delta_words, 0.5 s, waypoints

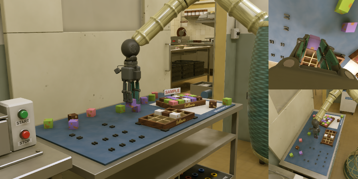R -20 306 1354, -1 100 0, 66 0 75, 36. Camera 427, 0 19 98, 100 2 0

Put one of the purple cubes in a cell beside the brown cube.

R right 89 down 1 away 6 ccw 49 close 1
